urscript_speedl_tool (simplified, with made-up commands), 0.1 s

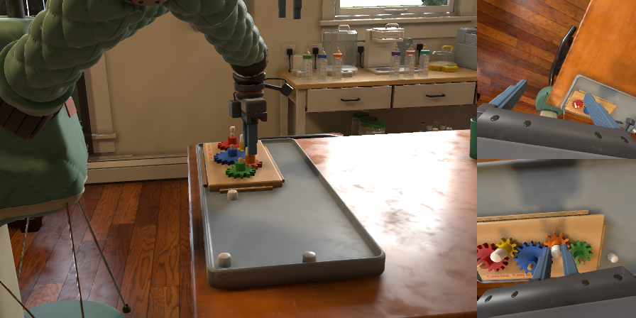R 19 333 1079, 0 100 0, 27 0 -96, 20. L 147 53 1487, 0 100 0, 26 0 -96, 110. Camera 420, -1 32 95, 100 3 0

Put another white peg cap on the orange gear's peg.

right: speedl(in_tool([0.000, 0.000, 0.000, 0.00, 0.00, 0.00]), a=5)
right: rq_move(163)
left: speedl(in_tool([0.000, 0.000, 0.000, 0.00, 0.00, 0.00]), a=5)
left: rq_move(0)
